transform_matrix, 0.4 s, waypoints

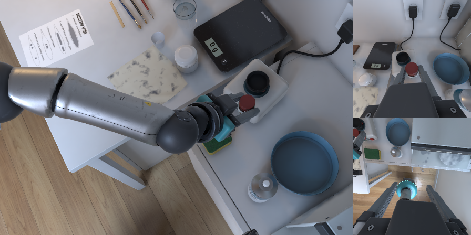R 459 -52 1107, 0 0 -100, 0 -100 0, 80. L 616 203 943, 70 11 -71, 15 -99 0, 35. Camera 437 20 1602, 6 34 -94, 86 -50 -12
right matrix: 1.000 -0.002 0.001 0.459 -0.002 -1.000 0.000 -0.052 0.001 0.000 -1.000 1.107; gripper: 0.080
left matrix: 0.702 0.149 0.696 0.616 0.104 -0.989 0.106 0.203 0.704 -0.002 -0.710 0.943; gripper: 0.035

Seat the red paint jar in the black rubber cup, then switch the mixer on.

right matrix: 1.000 -0.002 0.001 0.460 -0.002 -1.000 0.001 -0.052 0.001 -0.001 -1.000 1.107
left matrix: 0.690 0.216 0.691 0.676 0.151 -0.976 0.154 0.247 0.708 -0.002 -0.706 0.939; gripper: 0.029
